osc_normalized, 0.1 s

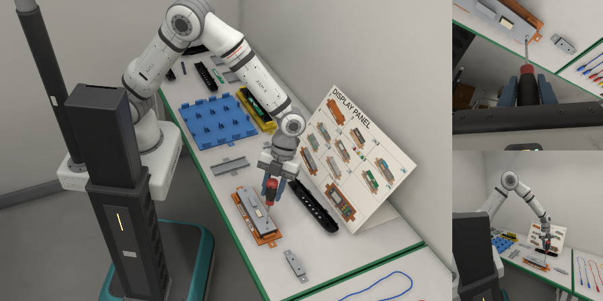R -155 -462 197, -38 14 -91, -32 -95 -1, 33. Base. Camera -924 -444 1127, 70 10 -70, 15 -99 0

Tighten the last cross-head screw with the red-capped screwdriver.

[0.000, -0.003, -0.008, 0.000, 0.000, 0.000, 1.00, 0.000, 0.000, 0.000]
